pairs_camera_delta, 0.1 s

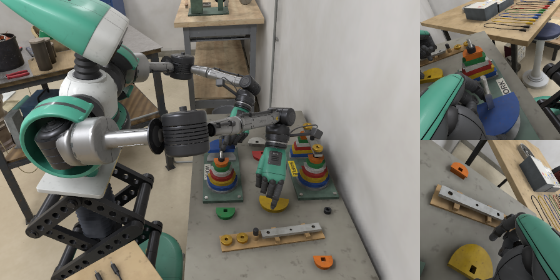R 180 155 941, -1 82 57, -23 55 -80, 43, tips 15 7 124, 15 86 125, 7 44 74, -10 40 66, -22 39 60. L 41 16 1130, -41 78 47, 1 -51 86, 33, tips 16 -14 124, 15 -79 125, 7 -45 62, -10 -43 56, -22 -42 51. Base. Camera 1531, -5 -83 -56

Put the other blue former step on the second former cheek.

R: position x=+0 y=+0 z=+0 grip=+1 thumb thumb_x=+0 thumb_y=-1 thumb_z=+0 index index_x=+0 index_y=+0 index_z=+0 middle middle_x=+0 middle_y=+0 middle_z=+0 ring ring_x=+0 ring_y=-1 ring_z=-1 little little_x=+0 little_y=+0 little_z=-1 | L: position x=+3 y=+21 z=+14 rotation rx=+0.1 ry=+0.0 rz=-0.1 grip=-15 thumb thumb_x=+0 thumb_y=-13 thumb_z=-2 index index_x=+1 index_y=+13 index_z=-2 middle middle_x=+0 middle_y=+0 middle_z=+0 ring ring_x=+0 ring_y=+0 ring_z=+0 little little_x=+1 little_y=+0 little_z=+0 | base forward=+0 left=+0 turn_left=+0.0
